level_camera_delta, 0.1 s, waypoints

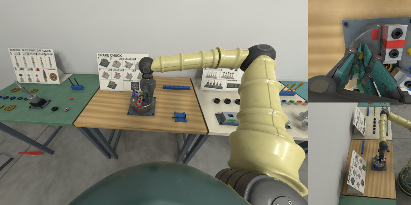R -36 468 499, 0 100 -1, -92 0 40, 8. Base. Head -15 45. Camera 1426, 0 71 71, 100 0 0

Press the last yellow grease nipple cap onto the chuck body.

R500507500502500500492 B500500500 E505498
